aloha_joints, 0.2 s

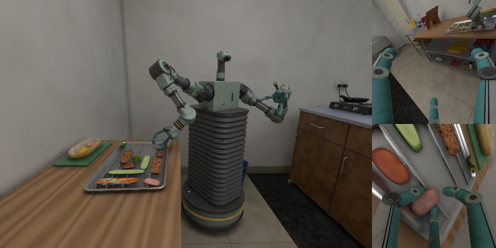R joints -20 117 -31 136 -145 96 30, 142 -584 28, -37 -60 -71, -92 16 35, 41, tips 0 -28 147, 24 14 147, -25 16 147. L joints 43 38 -14 131 -109 82 -114, 420 71 255, 24 -93 -27, -95 -28 12, 142, tips 0 82 147, 71 -41 147, -71 -41 147. Torso joints 273. Base. Camera 998 -1001 389, -79 56 -24, 58 82 1
[0.743, 0.657, -0.244, 2.288, -1.907, 1.426, -1.986, 1.00, 0.000, 0.082, 0.147, 0.071, -0.041, 0.147, -0.071, -0.041, 0.147, -0.355, 2.040, -0.550, 2.369, -2.528, 1.673, 0.518, 0.29, 0.000, -0.028, 0.147, 0.024, 0.014, 0.147, -0.025, 0.016, 0.147, 0.273, 0.000, 0.000, 0.000]

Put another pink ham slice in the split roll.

[0.743, 0.657, -0.244, 2.288, -1.907, 1.426, -1.985, 1.00, 0.000, 0.082, 0.147, 0.071, -0.041, 0.147, -0.071, -0.041, 0.147, -0.355, 2.040, -0.550, 2.368, -2.527, 1.672, 0.517, 0.16, 0.000, -0.028, 0.146, 0.019, 0.011, 0.146, -0.026, 0.016, 0.146, 0.273, 0.000, 0.000, 0.000]
